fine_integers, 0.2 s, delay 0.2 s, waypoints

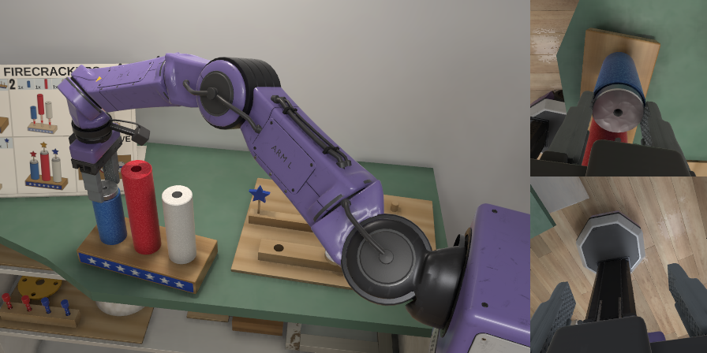R 323 -112 362, 0 0 -100, 0 -100 0, 94. L 272 796 176, 0 1 -100, 100 6 0, 49. Base. Camera -399 226 894, 73 26 -64, 36 -93 3
32334,-11188,36233,-31376,0,-3,9400,27233,79580,17625,-21503,-22789,-166,4878,0,0,0

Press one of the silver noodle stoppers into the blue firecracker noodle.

32509,-10825,36192,-31414,9,28,9400,27161,79767,17225,-21526,-22879,13,3887,74,-1,8
